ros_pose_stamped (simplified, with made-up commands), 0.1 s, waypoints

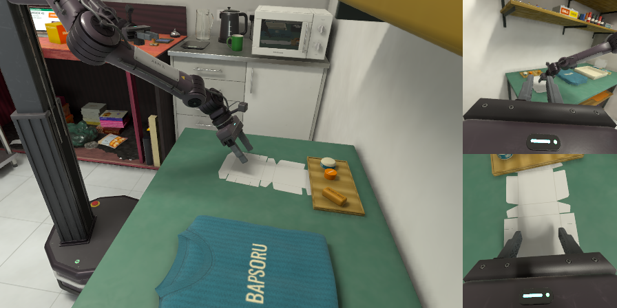R 615 -318 59, 55 -27 -79, -44 -90 0, 70. L 320 123 342, 64 -77 0, -77 -64 0, 24. Base. Camera 398 -1103 568, 17 83 -53, 98 -18 4
right_pose: {position: {x: 0.6147, y: -0.3176, z: 0.0594}, orientation: {x: 0.922, y: -0.214, z: 0.315, w: 0.073}}
right_gripper: {position: 0.0700}
left_pose: {position: {x: 0.3196, y: 0.1230, z: 0.3415}, orientation: {x: 0.640, y: -0.298, z: 0.642, w: 0.300}}
left_gripper: {position: 0.0240}
base: {forward: 0.0000, left: 0.0000, turn_left: 0.000}

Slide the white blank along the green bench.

right_pose: {position: {x: 0.6071, y: -0.3163, z: 0.0268}, orientation: {x: 0.920, y: -0.214, z: 0.321, w: 0.077}}
left_pose: {position: {x: 0.3195, y: 0.1228, z: 0.3417}, orientation: {x: 0.643, y: -0.297, z: 0.639, w: 0.300}}
base: {forward: 0.0004, left: 0.0005, turn_left: 0.000}
